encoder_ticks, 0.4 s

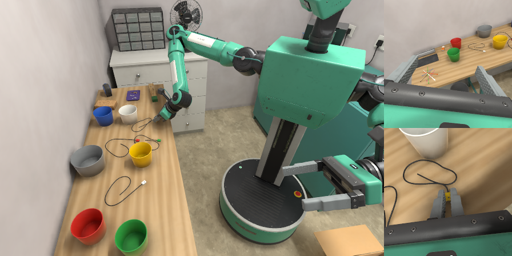R joints 34 98 -65 134 -148 87 125, 359 -583 23, 21 -68 -71, -95 -31 1, 11. L joints 52 29 -23 112 -109 65 -27, 642 90 322, 53 -80 -27, -83 -42 -38, 110. Torso joints 588. Camera 974 48 693, -64 -42 -65, -55 83 0
2429,3161,1311,3576,364,3042,3470,11,2635,2378,1786,3325,806,2792,1739,110,588

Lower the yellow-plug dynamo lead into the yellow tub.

2493,3241,1378,3604,456,3017,3352,0,2637,2378,1786,3324,807,2793,1740,110,587
